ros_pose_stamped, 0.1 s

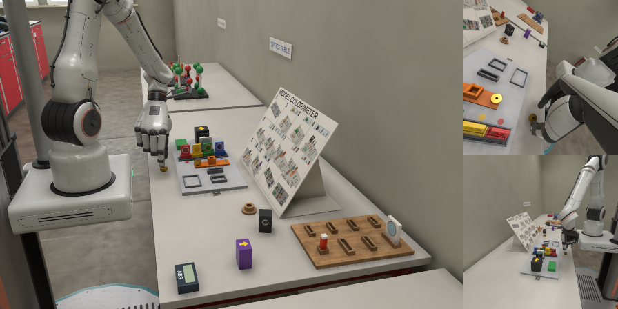R 288 222 52, -1 0 -100, -25 -97 0, 23, tips 21 36 176, 23 98 178, 7 62 106, -14 57 94, -30 55 84. Base. Camera 245 -1022 592, 21 89 -40, 97 -23 -1
pose: {position: {x: 0.2877, y: 0.2223, z: 0.0523}, orientation: {x: 0.992, y: -0.127, z: -0.003, w: 0.001}}
gripper: {position: 0.0231}
thumb: {thumb_x: 0.0208, thumb_y: 0.0357, thumb_z: 0.1765}
index: {index_x: 0.0231, index_y: 0.0978, index_z: 0.1779}
middle: {middle_x: 0.0072, middle_y: 0.0623, middle_z: 0.1057}
ring: {ring_x: -0.0138, ring_y: 0.0569, ring_z: 0.0936}
little: {little_x: -0.0299, little_y: 0.0553, little_z: 0.0844}
base: {forward: 0.0000, left: 0.0000, turn_left: 0.000}

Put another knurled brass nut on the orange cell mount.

pose: {position: {x: 0.2877, y: 0.2222, z: 0.0497}, orientation: {x: 0.992, y: -0.127, z: -0.003, w: 0.000}}
gripper: {position: 0.0203}
thumb: {thumb_x: 0.0214, thumb_y: 0.0377, thumb_z: 0.1765}
index: {index_x: 0.0236, index_y: 0.0972, index_z: 0.1779}
middle: {middle_x: 0.0063, middle_y: 0.0614, middle_z: 0.1057}
ring: {ring_x: -0.0139, ring_y: 0.0569, ring_z: 0.0934}
little: {little_x: -0.0302, little_y: 0.0560, little_z: 0.0836}
base: {forward: 0.0000, left: -0.0001, turn_left: 0.000}
